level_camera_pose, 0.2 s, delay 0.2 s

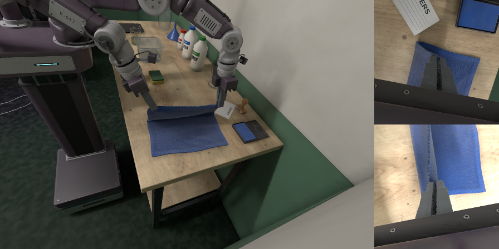R -61 448 491, 43 90 3, 32 -13 -94, 4. L 210 456 563, 15 99 -2, 31 -6 -95, 4. Camera 574, 11 73 67, 99 -15 0
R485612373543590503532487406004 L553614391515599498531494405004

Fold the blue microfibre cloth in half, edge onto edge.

R486614370542591499528486405006 L554615388516599497531492405002
